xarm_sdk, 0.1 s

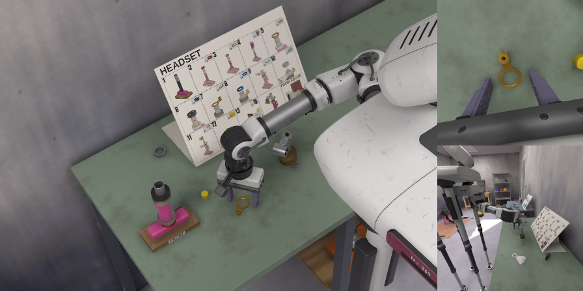R 600 121 15, 0 0 -100, 80 59 0, 59. Base. Camera -290 649 1398, 59 -32 -75, -56 -83 -9
arm.set_servo_cartesian([600.2, 121.0, 15.0, -179.9, -0.2, 126.4])
arm.set_gripper_position(457)
base.move(0.0, 0.0, 0.0)

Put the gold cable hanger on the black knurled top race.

arm.set_servo_cartesian([600.2, 121.0, 12.0, -180.0, -0.2, 126.4])
base.move(0.1, 0.0, 0.0)
